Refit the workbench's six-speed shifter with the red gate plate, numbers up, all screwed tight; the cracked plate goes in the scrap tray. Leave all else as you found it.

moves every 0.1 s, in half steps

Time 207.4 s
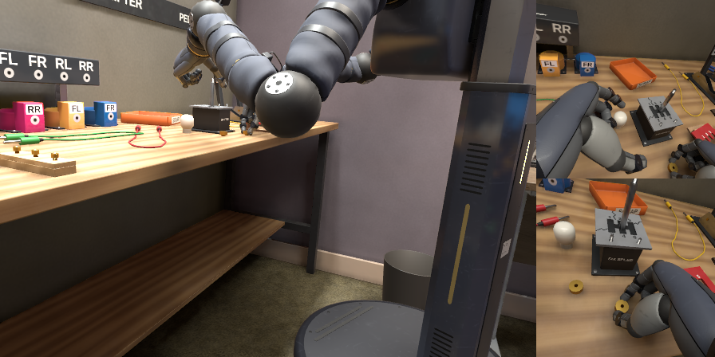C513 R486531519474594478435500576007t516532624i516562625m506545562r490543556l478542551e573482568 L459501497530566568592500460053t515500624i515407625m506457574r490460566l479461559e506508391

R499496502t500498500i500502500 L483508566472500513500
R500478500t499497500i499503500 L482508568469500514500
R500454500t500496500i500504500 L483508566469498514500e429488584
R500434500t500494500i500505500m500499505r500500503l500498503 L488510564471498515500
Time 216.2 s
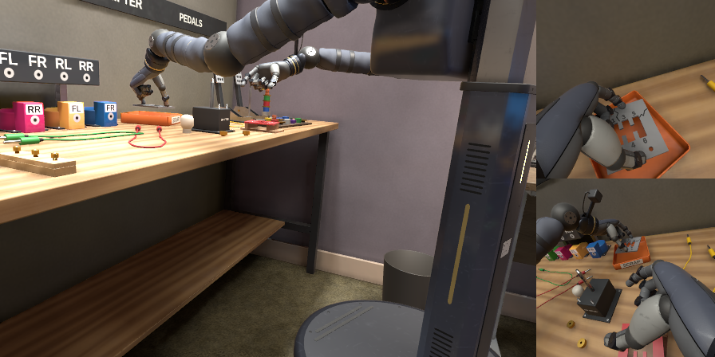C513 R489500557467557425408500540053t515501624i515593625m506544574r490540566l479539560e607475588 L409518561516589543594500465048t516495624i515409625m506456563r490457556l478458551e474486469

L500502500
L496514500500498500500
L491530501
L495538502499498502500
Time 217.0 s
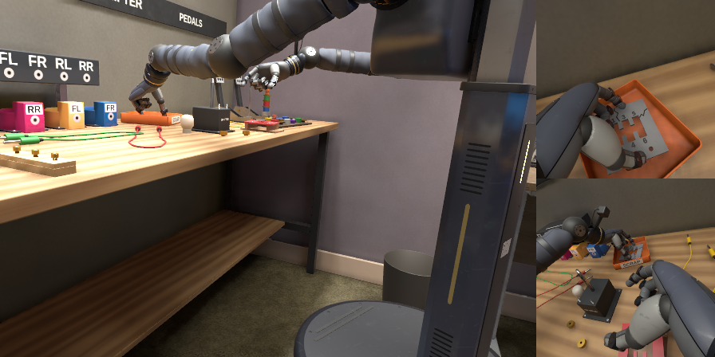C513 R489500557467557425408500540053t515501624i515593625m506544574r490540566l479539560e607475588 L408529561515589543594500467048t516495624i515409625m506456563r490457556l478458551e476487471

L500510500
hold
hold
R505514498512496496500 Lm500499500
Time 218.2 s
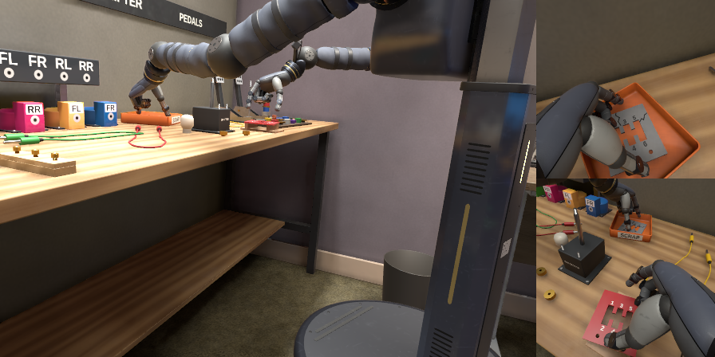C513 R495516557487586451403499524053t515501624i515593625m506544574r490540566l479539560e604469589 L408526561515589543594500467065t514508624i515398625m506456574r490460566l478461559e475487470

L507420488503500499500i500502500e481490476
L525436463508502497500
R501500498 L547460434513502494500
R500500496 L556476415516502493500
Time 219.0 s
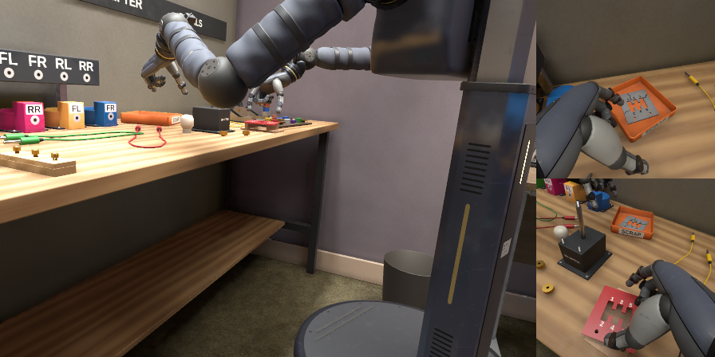C513 R496518557489588454403500522053t515501624i515593625m506544574r490540566l479539560e604469589 L428507535521579557594501465061t515505624i515401625m506456574r490460566l478461559e478502434

L560488410516504493500
L560488410516504491500
L562488412516502491500
L562488412514502492500
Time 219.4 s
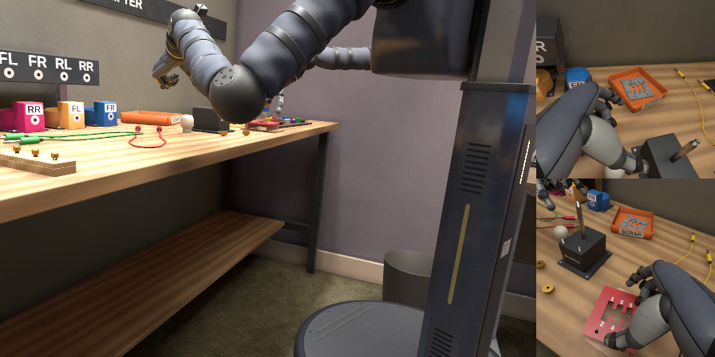C513 R496518557489588454403500522053t515501624i515593625m506544574r490540566l479539560e604469589 L442504516526571566593500463061t515505624i515401625m506456574r490460566l478461559e487506411

L562488412516504493500
L561488414516504491500
L558488415516504493500
L546490430513502494500
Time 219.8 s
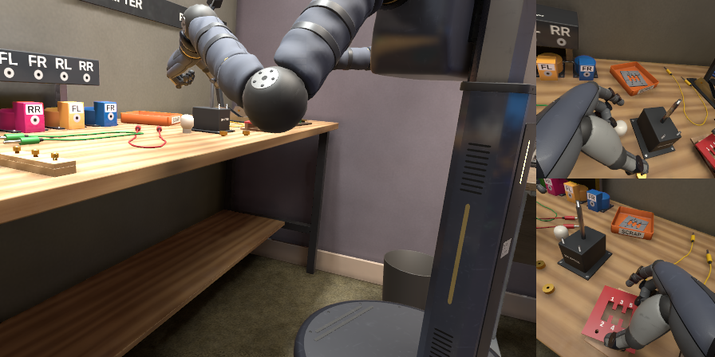C513 R496518557489588454403500522053t515501624i515593625m506544574r490540566l479539560e604469589 L456501497530562573592500461061t515505624i515401625m506456574r490460566l478461559e504506391

L533494448508502495500
L517498472505502498500
hold
hold
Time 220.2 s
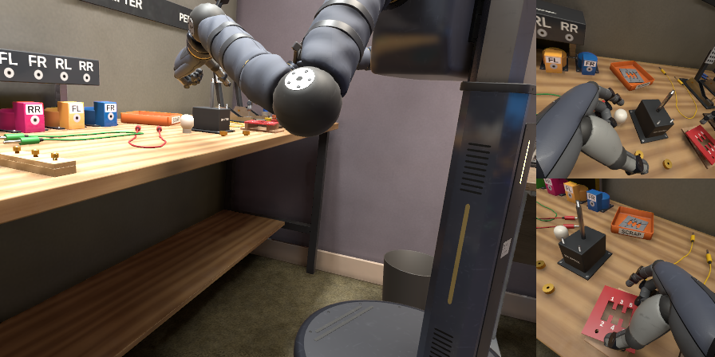C513 R496518557489588454403500522053t515501624i515593625m506544574r490540566l479539560e604469589 L461500490532558575592501460061t515505624i515401625m506456574r490460566l478461559e512506385

hold
R498498499
R498506495
R497522490
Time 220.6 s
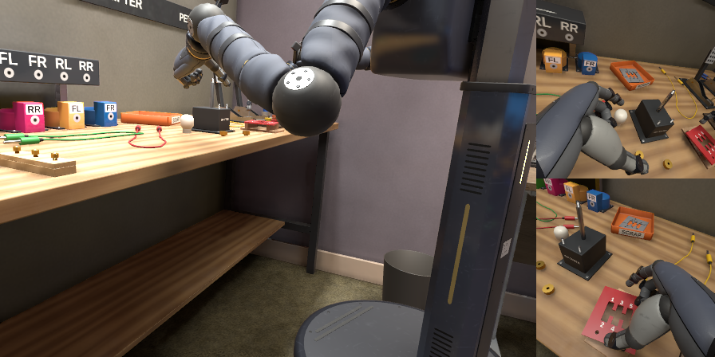C513 R496518556489588454403500522053t515501624i515593625m506544574r490540566l479539560e603469588 L461500490532558575592500460061t515505624i515401625m506456574r490460566l478461559e512506385

R499530491
R498526493
R499520497
R500518500
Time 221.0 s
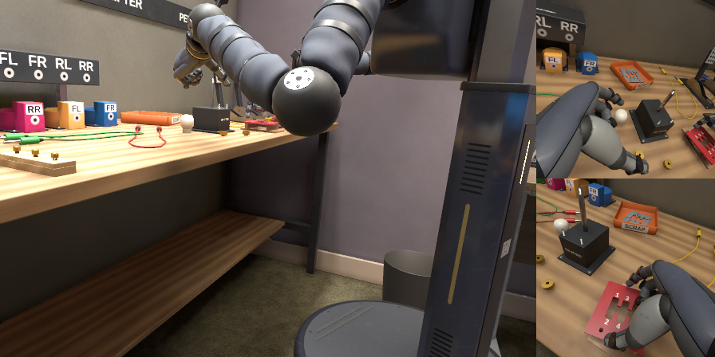C513 R495524555489588454403500522053t515501624i515593625m506544574r490540566l479539560e602472587 L461500490532558575592500460061t515505624i515401625m506456574r490460566l478461559e512506385

R500512500
R500506500
R500502500
Rt499500500
Ri499500500
Rt499505500i499495500
hold
Ri500495500
Rt499505500i500495500
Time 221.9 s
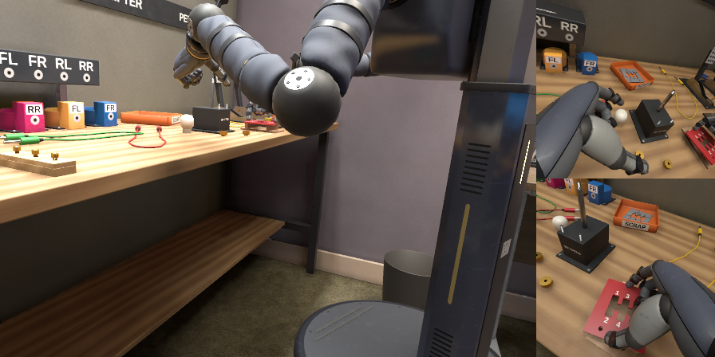C513 R495525555489588454403500522049t516503624i515590625m506544574r490540566l479539560e602473587 L461500490532558575592500460061t515505624i515401625m506456574r490460566l478461559e512506385

Rt499505500i500499500
Rt499501500
Rt500508501i501492501m500500499l500500499
Rt500514500i501486500m500500497r500500497l500500497
Rt500518500i501482500l501500497
Rm500500497r500500497
Rm500500497r500500497l501501497
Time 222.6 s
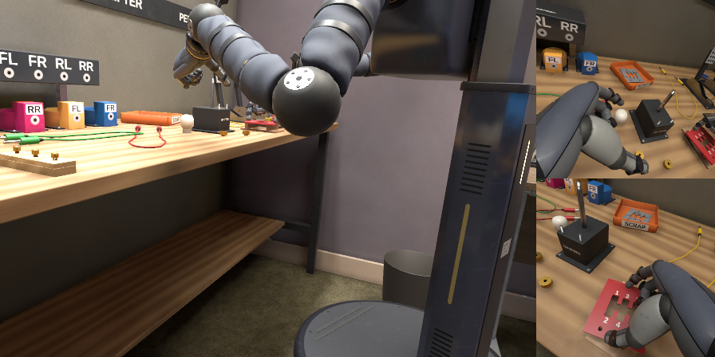C513 R495525555489588454403500522048t516504625i515590625m506544571r490540563l479539557e602473587 L461500490532558575592500460061t515505624i515401625m506456574r490460566l478461559e512506385

Rm500500497
Rm500500497r500500497
Rm500500497r500500497l500500498
hold
R501500498m500500497r500501497l500500498 Lt500491500i500509500
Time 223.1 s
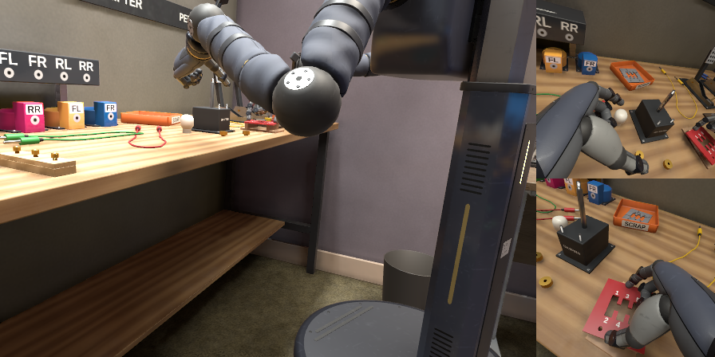C513 R495525555489588454403500522048t516504625i515590625m506544566r490540559l479540553e602473587 L461500490532558575592500460061t515505624i515401625m506456574r490460566l478461559e512506385

R501498498e499490504 Lt500488500i500513500
R500484500e500484506 Lt500488500i500512500
R500460500m500501498r499501499l500501499 Lt500489500i500512500
R498442499 Lt500488500i500512500
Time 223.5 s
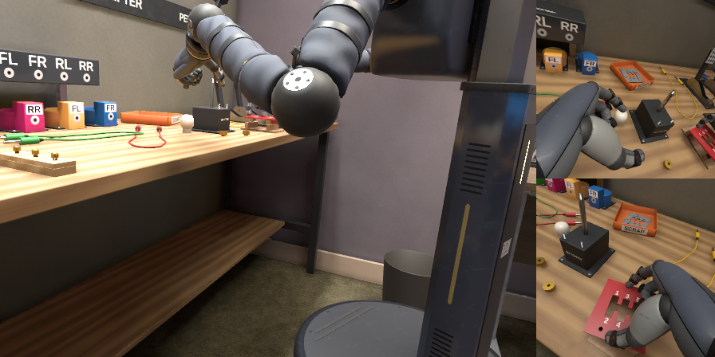C513 R495520555489588454403500522049t515504625i515590625m506544564r490541557l479540552e602470588 L461500490532558575592500460038t515490625i515418625m506456574r490460566l478461559e512506385

R495432496500502500500 Lt500489500i500512500
R483424489500506500500r500502499l500501499 Lt500490500i500511500
R467418479501514498500 Lt500491500i500505500
R456416468501518498500 Lt500501500
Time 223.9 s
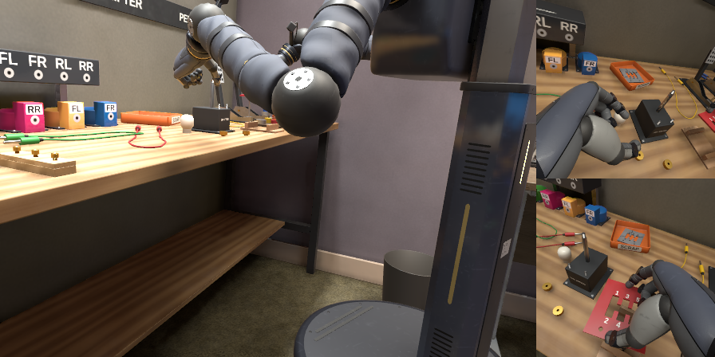C513 R491505552487588455404500528049t515504625i515590625m506545563r490542556l478541551e599463589 L461500491532558575592500460022t514479625i515429626m506456574r490460566l478461559e512506385

R448418463500520500500e443452491 Lt501496499i501508499m500500499r500500499l501500499
R444434461500518500500 Lt501500500i500502500m499500500r500500501l501500500
R443458463500510500500 Lt501492499i501506499m500500499r500500499
R441478464 Lt500498500i499497500m500500501r500500501
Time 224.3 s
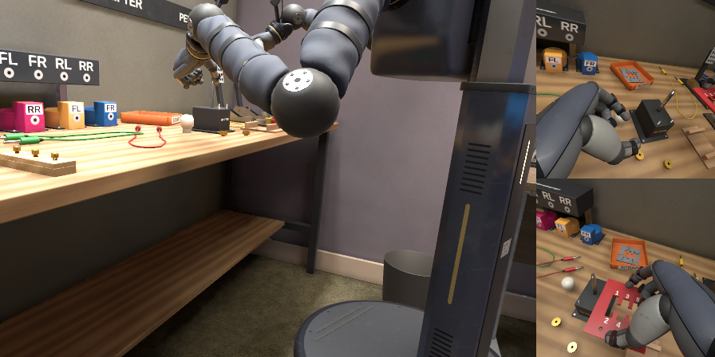C513 R477490543482588457408501539049t515504625i515590625m506545563r490543556l478541551e585455585 L461500490532558575592500460015t515475624i516434625m506456574r490460565l479461559e511507385

R442494463
R442500463
R442502463
R445502464
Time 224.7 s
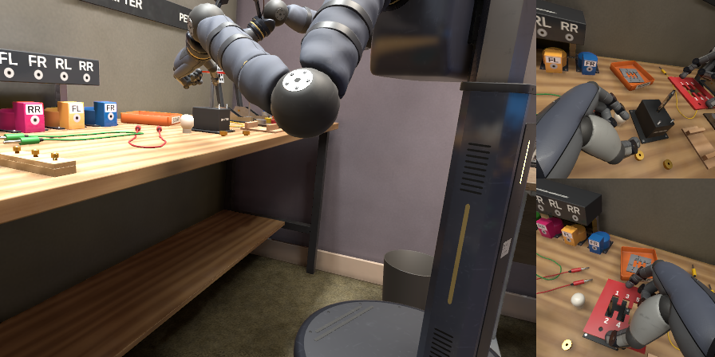C513 R466490535482588457408501539049t515504625i515590625m506545563r490543556l478541551e572455577 L461500490532558575592500460017t515475624i515431625m506456575r490460566l479461559e511507385

R452504469e457492466
R467502479e471492476
R486500491
hold
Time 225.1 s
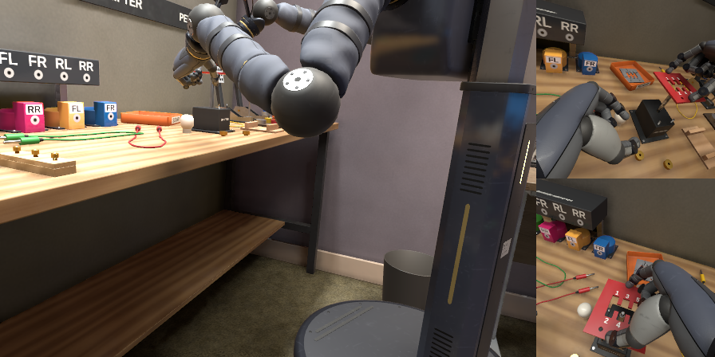C513 R459491530482588457408501539049t515504625i515590625m506545563r490543556l478541551e565454572 L461500490532558575592500460017t515476624i515431625m506456575r490460566l479461559e512506385

R502498501499502502500
hold
hold
R500508500
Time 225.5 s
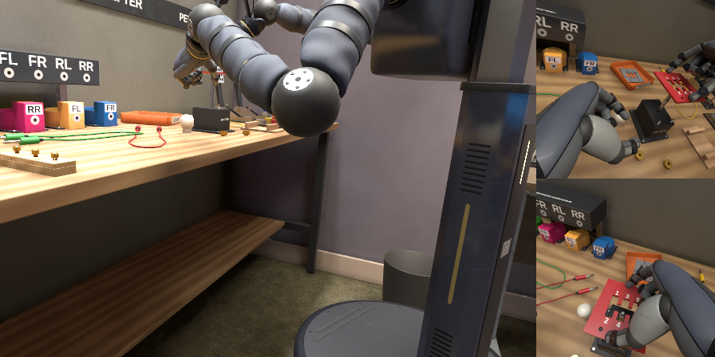C513 R459491530481588457408500540049t515504625i515590625m506545563r490543556l478541551e565454572 L461500490532558575592500460017t515476624i515431625m506456575r490460566l479461559e512506385

R499516502499502502500
R499522502
R502526501
R502534501
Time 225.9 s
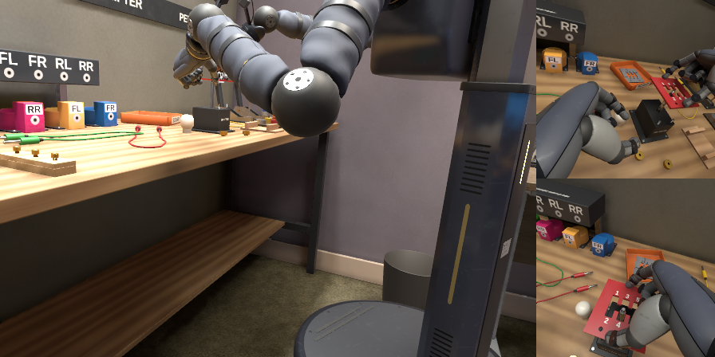C513 R459496530480588457409499541049t515504625i515590625m506545563r490543556l478541551e566457572 L461500490532558575592500460017t515476624i515431625m506456575r490460566l479461559e512506385

R500538500
R500544500
R500546500
R500544500
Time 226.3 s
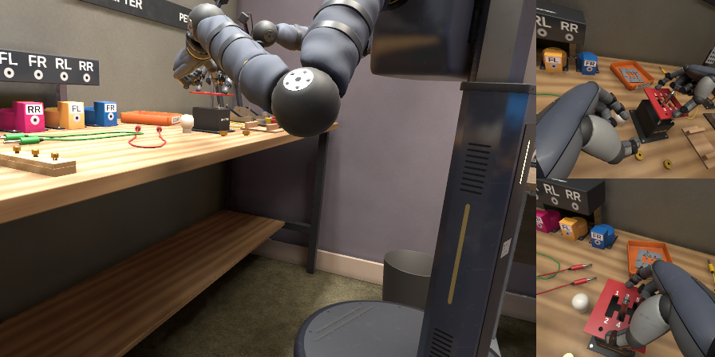C513 R458506530480588456409500541049t515504625i515590625m506545563r490543556l478541551e566463571 L461500490532558575592500460017t515476624i515431625m506456575r490460566l479461559e512506385

R500536500
R502520501
R502506501
Re499494502
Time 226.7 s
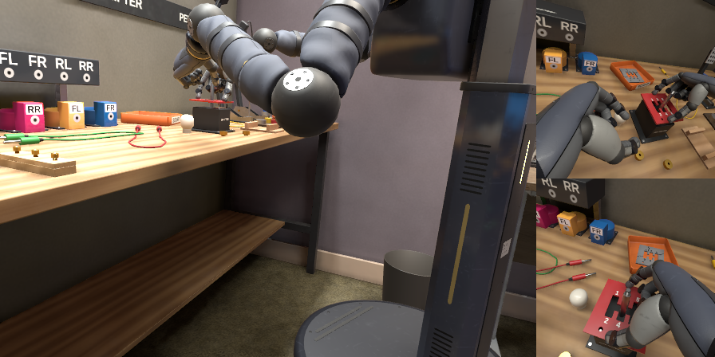C513 R459510531480588457409499541049t515504625i515590625m506545563r490543556l478541551e566466570 L461500490532558575592500460017t515476624i515431625m506456575r490460566l479461559e512506385

hold
hold
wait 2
R500496500
hold
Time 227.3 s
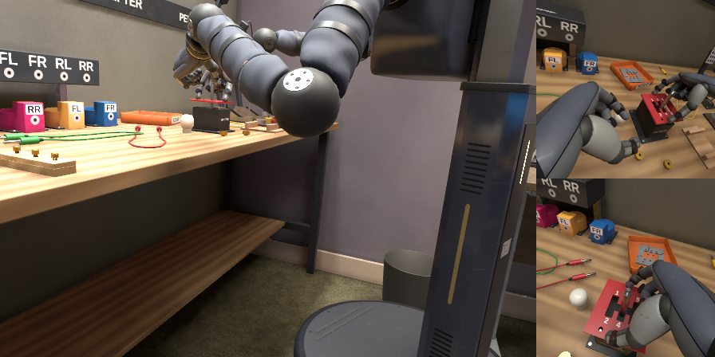C513 R459510531480588457409499541049t515504625i515590625m506545563r490543556l478541551e566465570 L461500490532558575592500460017t515476624i515431625m506456575r490460566l479461559e511506385

hold
hold
R500502500
R501504498497500501500
R501506498
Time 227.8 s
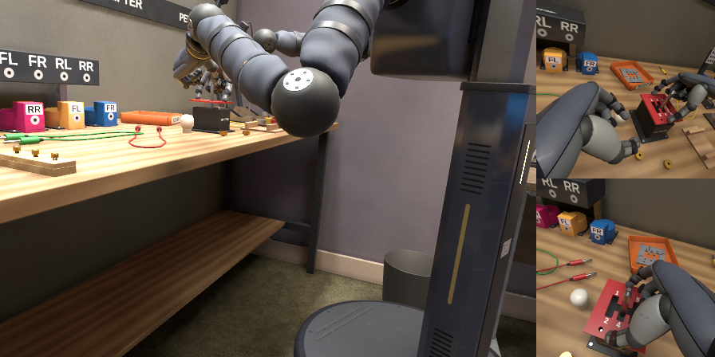C513 R458511530480587456409500541049t515504625i515590625m506545563r490543556l478541551e566465570 L461500490532558575592500460017t515476624i515431625m506456575r490460566l479461559e511506385

R502508501
R500508500
R500508500
R500510500
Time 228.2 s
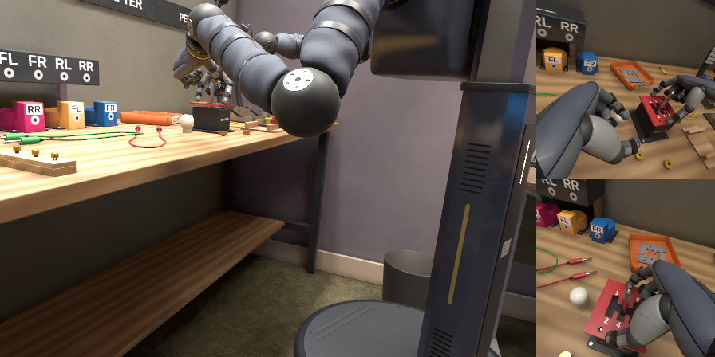C513 R458513530480587456409500541049t515504625i515590625m506545563r490543556l478541551e567466570 L461500490532558575592500460017t515476624i515431625m506456575r490460566l479461559e511506385

R502510501
R502508501
R500506500
hold
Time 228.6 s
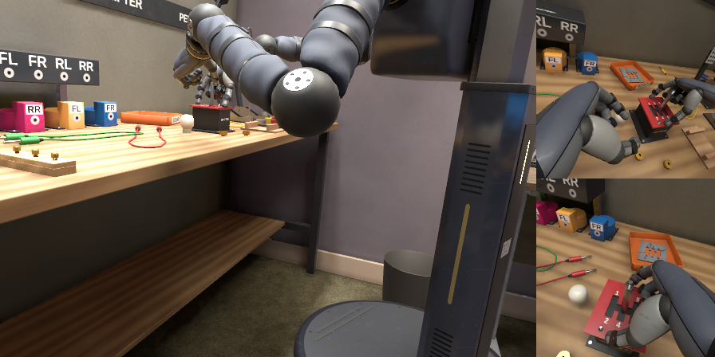C513 R458514530480587455409500541049t515504625i515590625m506545563r490543556l478541551e567468570 L461500490532558575592500460017t515476624i515431625m506456575r490460566l479461559e511506385

R500500500
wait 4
R500502500
hold
hold
Le494486487
Le481458467
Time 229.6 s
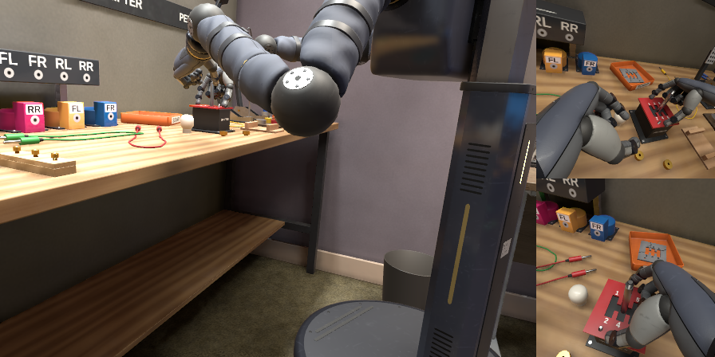C513 R458514530480587455409500541049t515504625i515590625m506545563r490543556l478541551e567468570 L461500490532558575592500460017t515476624i515431625m506456575r490460566l479461559e511505384

Le470438454
Le468432456
Le468430462
Le468430466
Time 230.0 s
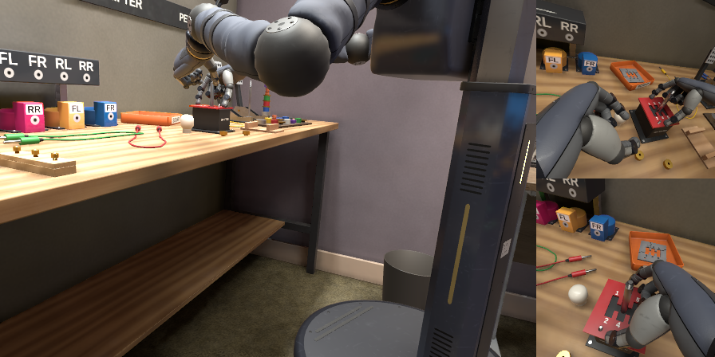C513 R459514530480587455409500541049t515503625i515590625m506545563r490543556l478541551e567467570 L461500490532558575592500460017t515476624i515431625m506456575r490460566l479461559e504491375

Le468430473
Rt500517500 L502500501498496499500e472442483
R500500500t500510501i501490501m500499503r500499502l500499501 L508504507490486498500e486488503
Rt500499501i500501501m500498507r500499504l501499503 L512506513484476498500e493532523
